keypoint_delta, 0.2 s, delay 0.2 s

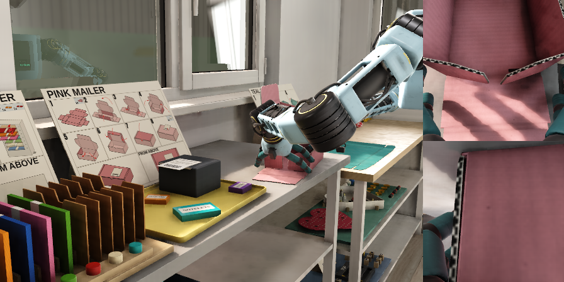R 303 313 1494, -69 62 38, -49 -1 -87, 33, tips 19 -24 131, 19 25 131, -19 23 131, -19 -24 131. L 214 313 1284, 32 71 62, 89 0 -46, 112, tips 18 77 124, 19 -77 124, -19 -79 124, -19 78 124. Base. Camera 344, 0 19 98, 100 0 0

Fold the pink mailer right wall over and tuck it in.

R500507500496494499500494507t500500500i500498500m500500500r500499500 L497492480488500515492500494t500480507i500517506m500515507r500482507
